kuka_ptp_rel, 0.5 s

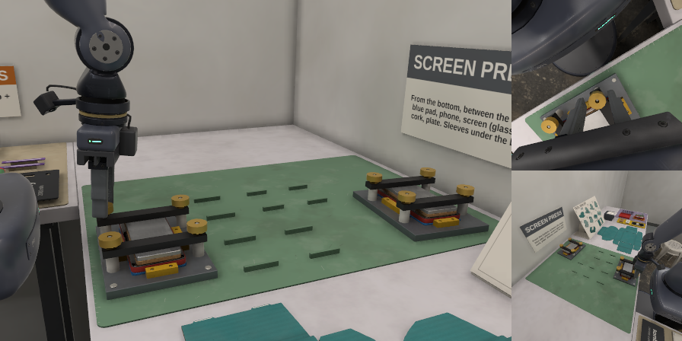R joints -3 22 132 3 31 -165, 268 17 69, -9 2 -100, 26 97 0, 38. Torso joints 523. Base. Camera 236 -635 320, 37 88 -31, 92 -38 1

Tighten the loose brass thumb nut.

PTP_REL {A1 -1.77, A2 -1.16, A3 2.69, A4 -2.62, A5 -5.60, A6 0.16}
GRIP(23.1)
